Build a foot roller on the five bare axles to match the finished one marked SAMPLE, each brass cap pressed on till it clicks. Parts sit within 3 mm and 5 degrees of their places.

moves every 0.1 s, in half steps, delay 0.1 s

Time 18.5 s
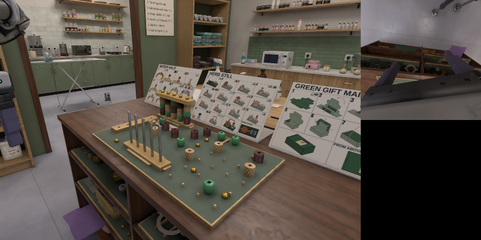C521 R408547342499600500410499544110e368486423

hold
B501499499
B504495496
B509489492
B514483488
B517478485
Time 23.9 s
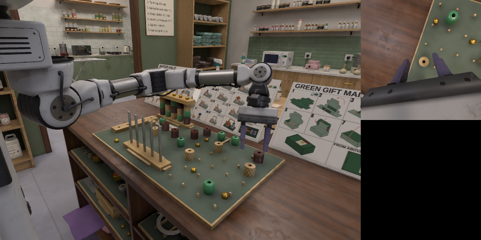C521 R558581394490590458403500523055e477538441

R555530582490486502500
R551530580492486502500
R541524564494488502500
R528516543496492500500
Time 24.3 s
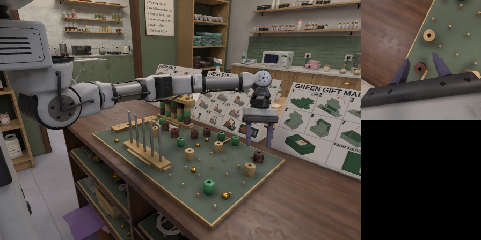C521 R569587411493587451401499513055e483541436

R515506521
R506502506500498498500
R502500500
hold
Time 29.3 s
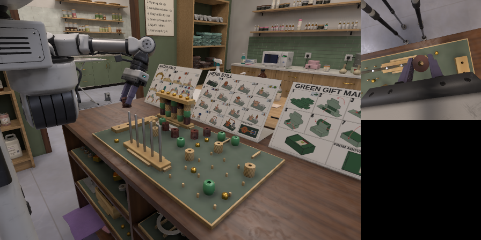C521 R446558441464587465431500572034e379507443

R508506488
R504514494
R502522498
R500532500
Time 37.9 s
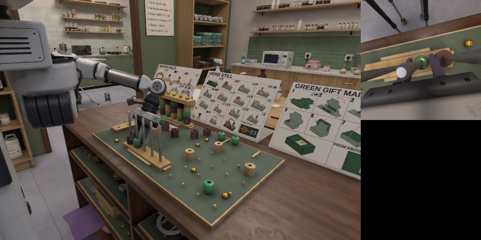C521 R456595430463586465431500573039e390523452

R525474521
R541466528
R555466526
R576480513
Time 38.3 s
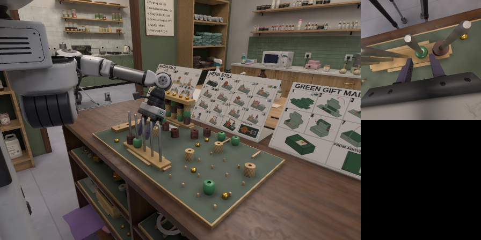C521 R465589436463586465431500572039e397521455

R594494500500500500517
R602502494
R602502492
R602502492e600504504
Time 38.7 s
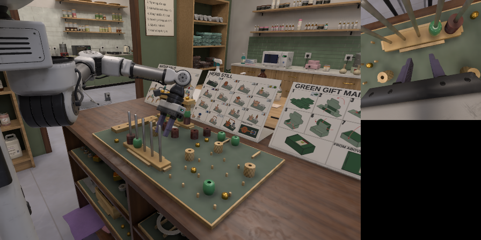C521 R486588435463586465431500573053e418524458

R602502492
R602502494
R602502494
R602504492
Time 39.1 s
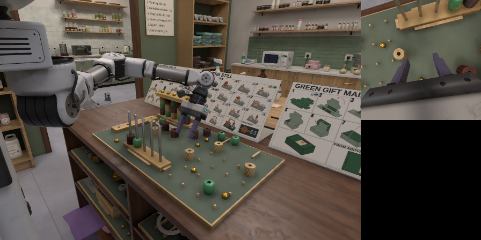C521 R508588434463586465431500573056e440526457

R602504492
R600502494
R594502494
R574502495
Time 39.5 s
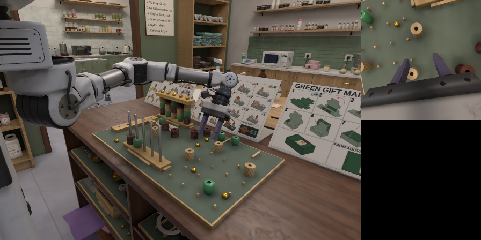C521 R530588432463586465431500573056e461529450

R550502498
R524502501
hold
hold
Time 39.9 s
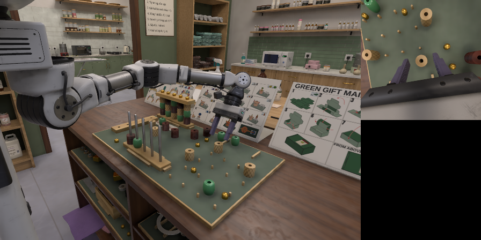C521 R537589431463586465431500573056e468530447

R500500500
R500502500
R498518496
R498536492
R498546494
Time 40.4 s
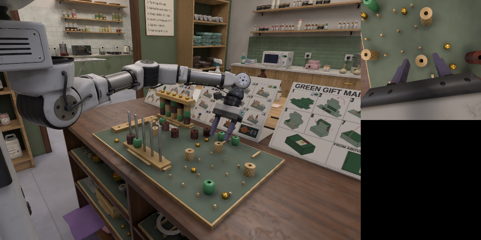C521 R536591431464586465431500573056e468532447

R498546496500500500465
R498534498
R500516500
R500506500
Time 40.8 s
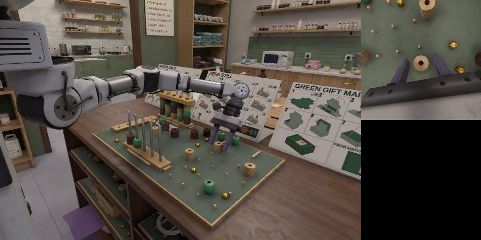C521 R536600430463586465431500572056e468536447

R500502500
hold
hold
hold
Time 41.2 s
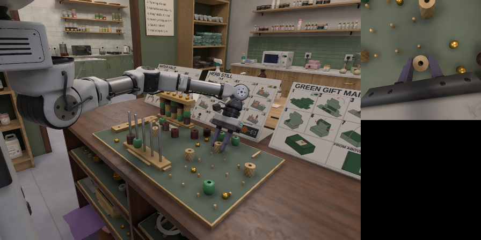C521 R536600430464586465431500572034e468536447

hold
R500480500e498482500
R494458500
R468442497
R442436492
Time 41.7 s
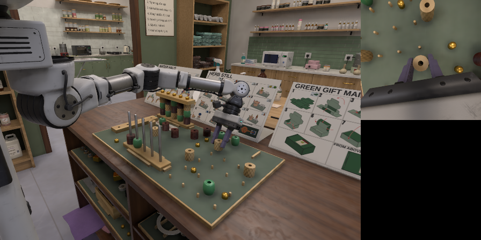C521 R535594430464587465431500573034e465531449

R424434491
R416438491
R412442488
R412444488e413458517
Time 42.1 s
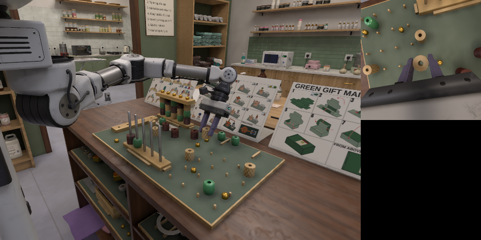C521 R518581428464587466431500573034e447522455

R412446488e414456511
R410446488
R408448490
R406452490
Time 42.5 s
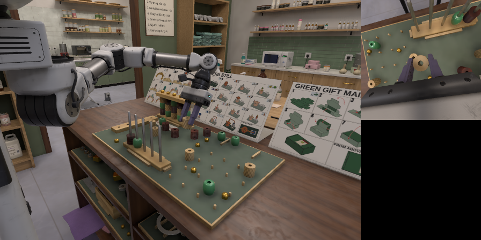C521 R499569426464587466431500573034e428514456

R406456488
R404460488e406474486
R404470488e403480482
R406478488e407486478
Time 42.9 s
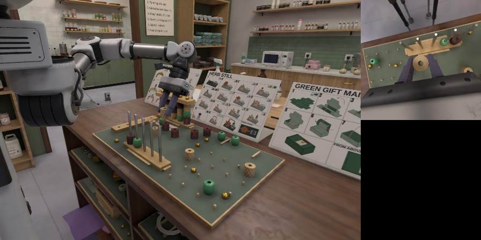C521 R479560423464587466431500572034e407509454

R424488491e425494481
R448496494e449498486
R474500497
R492500500500500500500
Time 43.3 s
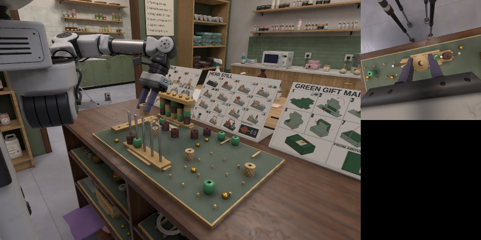C521 R465558421463586466431500572034e396508450

R500500500
hold
R502502500
R500512502
R500522502
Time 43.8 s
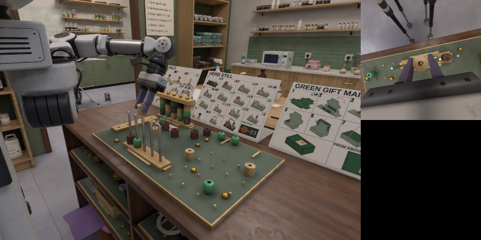C521 R464559421463587466431500573034e396508451

R500532502
R500540500
R500558500
R500574500e504534510
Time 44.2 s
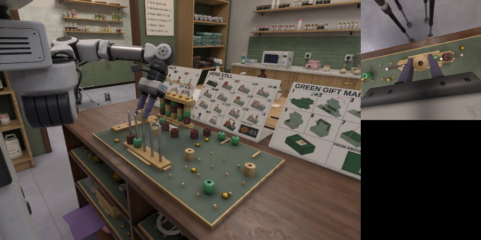C521 R464567422463586466431500572034e396514452

R500584500e504536510
R500586500e506540510
R500582500
R500572500
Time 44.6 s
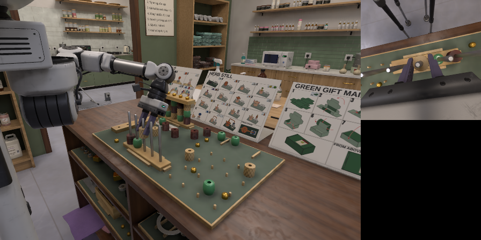C521 R464585422463586465431500572034e397522455

R500554500
R500536500500500500510
R500516500500500500505
R500504500
